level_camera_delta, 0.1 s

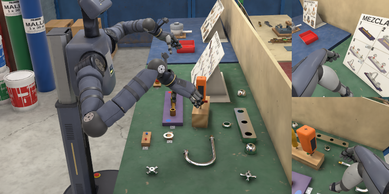R 130 655 1308, 5 93 37, 99 1 -17, 79, tips 15 -1 124, 21 93 126, 4 94 125, -12 94 122, -27 95 107. L 137 648 1966, 43 86 -27, -53 0 -85, 96, tips 15 12 123, 21 -106 124, 4 -106 125, -13 -107 122, -28 -104 102. Base. Camera 838, -2 43 90, 100 6 0

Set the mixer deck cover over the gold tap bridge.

R553505499494508501493t500507500i500497500m500498500r500499500l500500500 L501500500500500500500
